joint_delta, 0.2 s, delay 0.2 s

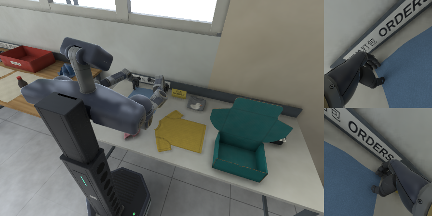R joints -5 73 -59 12 43 -44 22, 765 -94 19, 0 -1 -100, 100 0 0, 37, tips 15 21 124, 21 72 125, 4 73 126, -12 73 122, -27 75 109. L joints 8 67 -54 28 37 -49 18, 751 163 16, 0 0 -100, -100 0 0, 36, tips 15 -22 124, 21 -72 125, 4 -72 125, -12 -73 122, -27 -76 109. Torso joints 545. Base. Camera -417 -473 923, 72 22 -66, 33 -94 4

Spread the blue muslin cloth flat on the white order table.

R493500503485502509494501t500500500i500500501m500500500r500500500l500500500 L496499501491501507497501t500500500m500500500r500500500l500500500 B500500500
